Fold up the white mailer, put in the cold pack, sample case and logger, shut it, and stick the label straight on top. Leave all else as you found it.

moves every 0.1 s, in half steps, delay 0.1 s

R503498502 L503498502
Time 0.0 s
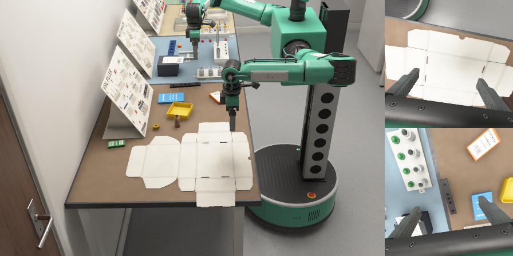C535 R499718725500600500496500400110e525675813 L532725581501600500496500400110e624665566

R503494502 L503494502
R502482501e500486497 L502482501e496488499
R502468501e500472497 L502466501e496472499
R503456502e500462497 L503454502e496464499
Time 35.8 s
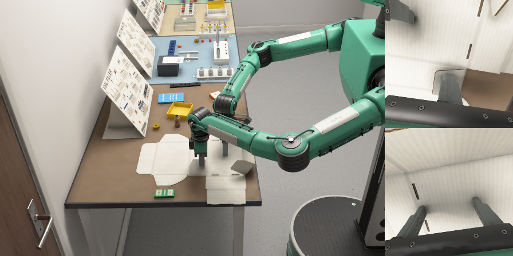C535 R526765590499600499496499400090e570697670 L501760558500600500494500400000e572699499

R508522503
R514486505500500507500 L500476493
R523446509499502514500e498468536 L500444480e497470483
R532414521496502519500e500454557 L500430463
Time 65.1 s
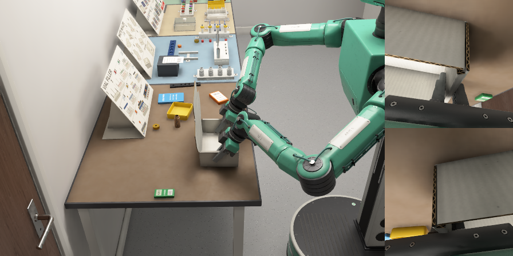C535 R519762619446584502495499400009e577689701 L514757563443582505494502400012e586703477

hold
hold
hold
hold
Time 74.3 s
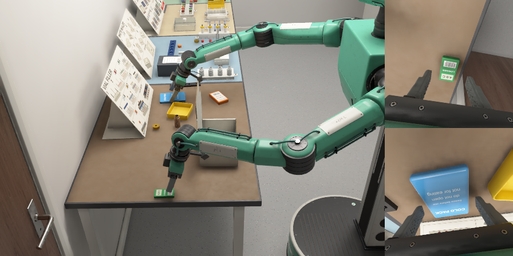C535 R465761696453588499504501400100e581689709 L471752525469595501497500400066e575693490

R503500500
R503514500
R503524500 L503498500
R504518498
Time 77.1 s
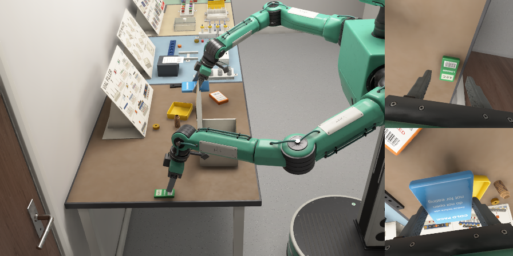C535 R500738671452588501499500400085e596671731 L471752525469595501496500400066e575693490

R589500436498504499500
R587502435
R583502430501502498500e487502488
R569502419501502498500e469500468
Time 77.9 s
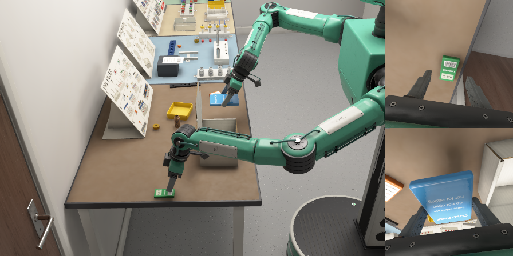C535 R528739637453588503495500400085e585672718 L471752525469595501496500400066e575693490

R488500395e444508407
R488502395e450510406
R486502393e455510403
R485504395499500502500e462512403
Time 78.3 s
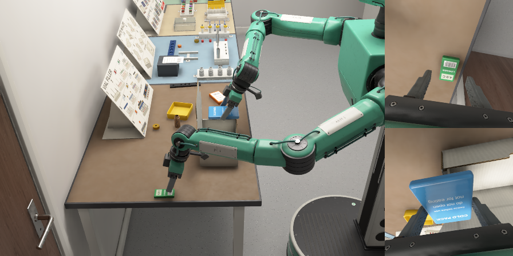C535 R525740617453588503494500400085e576673702 L471752525469595501496500400066e575693490

R486502403e470510409
R494500441
R500496483
hold
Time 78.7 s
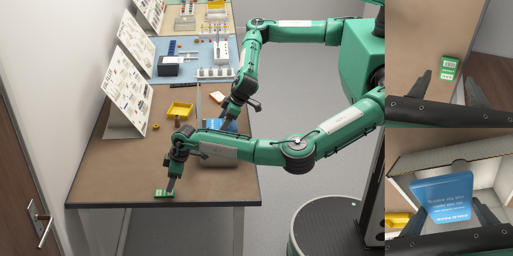C535 R522741597453588503494500400085e570675684 L471752525469595501496500400066e575692490

hold
hold
hold
R490530497
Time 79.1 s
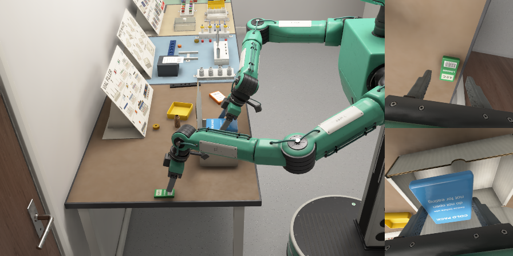C535 R522741598453588503494500400085e570675684 L471752525469595501496500400066e575692490

R481564496500502500500
R485588497e498550476
R492590501e500550480
R498566503e503542490
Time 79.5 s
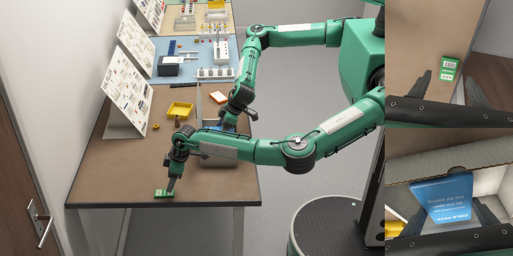C535 R519753596454588503493500400085e569682681 L471752525469595501496500400066e575693490

R498532503499500502510e502522494
R500510503
hold
hold
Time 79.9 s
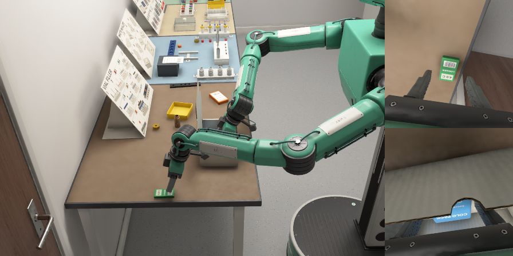C535 R518763597453588503493500400095e570687680 L471752525469595501496500400066e575693490

hold
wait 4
R502496504
hold
hold
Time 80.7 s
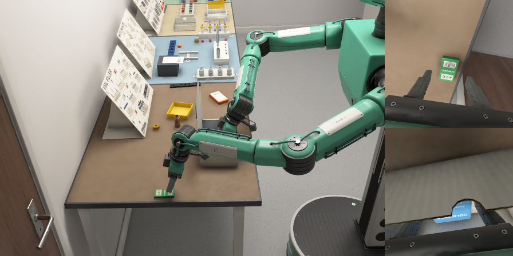C535 R518763597453588503493500400095e570687680 L471752525469595501496500400066e575693490

hold
R503456502
R504412505
R505398516498508496500e498446516
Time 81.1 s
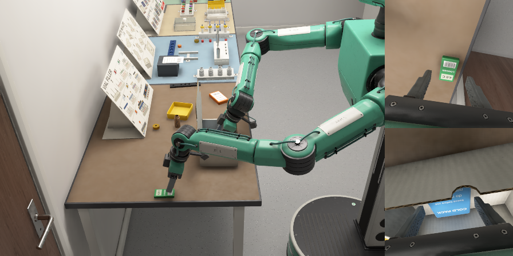C535 R518757597453588503493500400095e570686681 L471752525469595501496500400066e575693490

R509410531496516492500e502450524
R509434559494522491500
R509462586493526490491
R510484601491528489500
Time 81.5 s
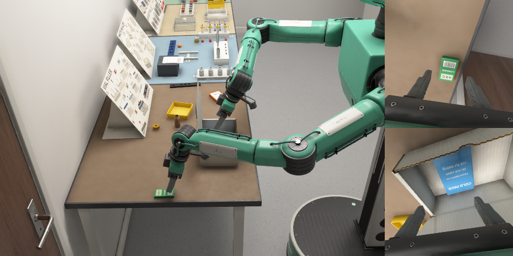C535 R519740606458591506480497402095e571675688 L471752525469595501496500400066e575693490

R511494604491528489500e530502574
R511500604492528487500e533502571
R511502600494528488500e535504568
R512502603493528490500e539506568
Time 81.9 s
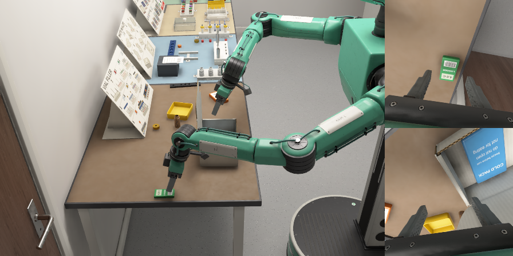C535 R521739629468595508460494409086e577675705 L471752525469595501496500400066e575692490

R511498604491528489500e540502564
R511500604492528487500e541502559
R510498601494528488500e543506556
R510498601493528490500e542506551
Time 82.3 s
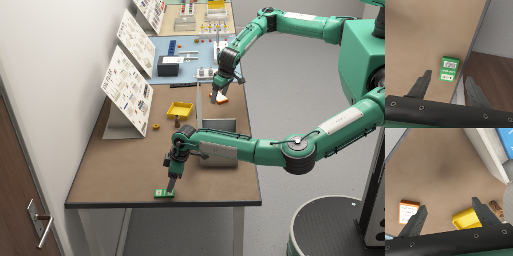C535 R523739651479597508441493420086e587676720 L471752525469595501496500400066e575693490

R511500600493526490500e545502550
R510498601491528489500e541502542
R510498599492528487500e541500539
R510502599494526488500
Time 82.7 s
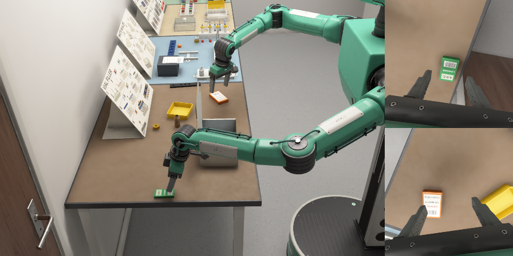C535 R524739673489599505425495434086e597676732 L471751525469595501496500400066e575692490

R510512591493528490500
R508542563493528490500
R508572530493526490500
R503554510498516493500
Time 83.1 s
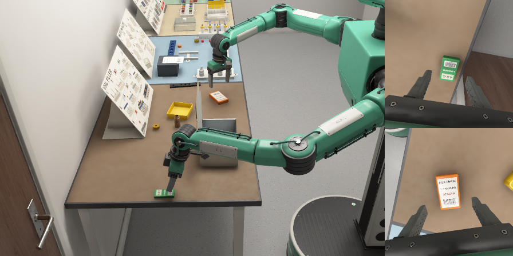C535 R526746690498600501413499451086e605678739 L471751525469595501496500400066e575693490

hold
hold
hold
hold
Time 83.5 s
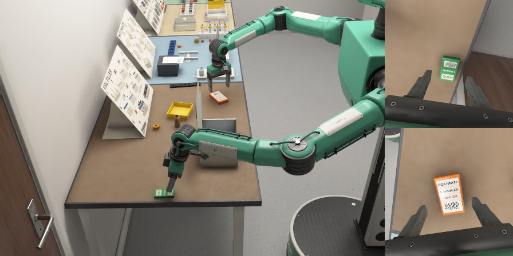C535 R526751691500600501410500456086e604681738 L471752525469595501496500400066e575693490

hold
hold
R502498497
R502498497
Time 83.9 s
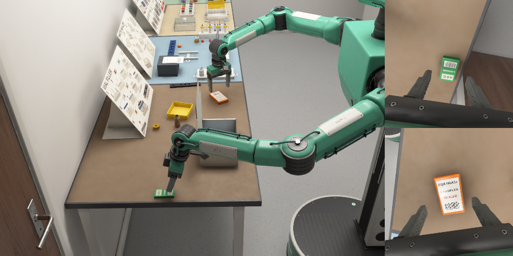C535 R526751691500600501410500456086e604681738 L471752525469595501496500400066e575693490

hold
hold
R498526499
R494554498
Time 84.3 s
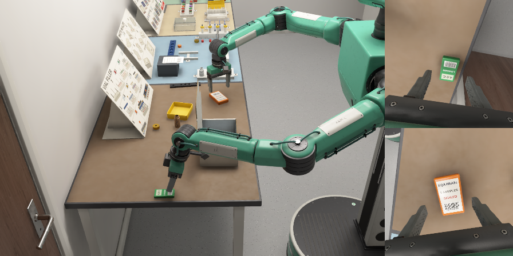C535 R526753690500600501410500456086e604682738 L471752525469595501496500400066e575693490

R497566498
R498556499
R503534500
R503510500
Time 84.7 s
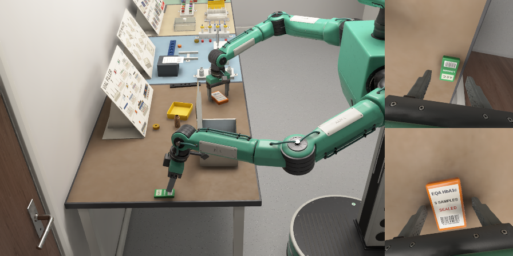C535 R525765690500600501410500456086e603688736 L471752525469595501496500400066e575693490

hold
R503496500500500500467
hold
hold
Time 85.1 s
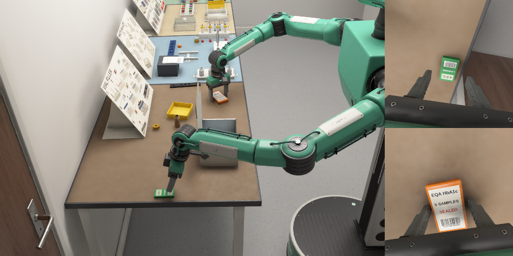C535 R525765690500600501410500456057e603688736 L471752525469595501496500400066e575693490

R501498498
hold
R503498500500500500493
R503498500500500500504
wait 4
R500454500e497480500
R498410499500498500500e499462504
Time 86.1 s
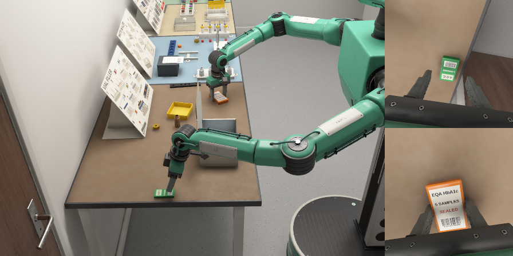C535 R525765690500600501410500456057e603688736 L471752525469595501496500400066e575693490

R499394494500484500500e496460502
R500408483500470500500e491468496
R498428459500464500500e476472482
R497450433500464500500e465484470
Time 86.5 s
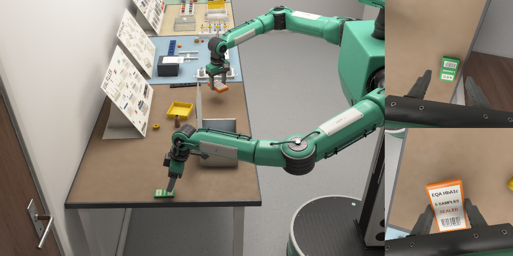C535 R524744688499600500418500443057e602678736 L471752525469595501496500400066e575694490

R494474416500464500500e457496461 Le496500509
R496492410500464500500e453500456
R499502410501464498500e452508450
R497496409500464500500e455500450
